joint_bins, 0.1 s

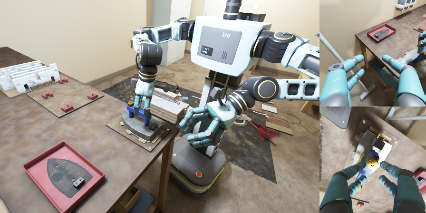R joints 83 13 -82 73 75 -96 19, 541 -43 124, 8 -10 -99, 77 64 0, 30, tips 18 -23 131, 19 23 132, -19 23 131, -19 -23 131. L joints 71 73 -79 120 -124 36 -58, 563 200 179, 72 -39 -57, -48 -88 0, 39, tips 19 28 131, 19 -28 131, -19 -28 131, -19 28 131. Torso joints 698. Base. Camera 866 359 491, -60 -57 -57, -71 70 5

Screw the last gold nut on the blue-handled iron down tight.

128 128 128 128 128 128 130 44 128 129 128 128 127 129 128 128 128 128 128 128 128 128 128 128 128 128 128 90 128 128 128 128 128 128 128 128 128 128 128 128 128 128 128 128
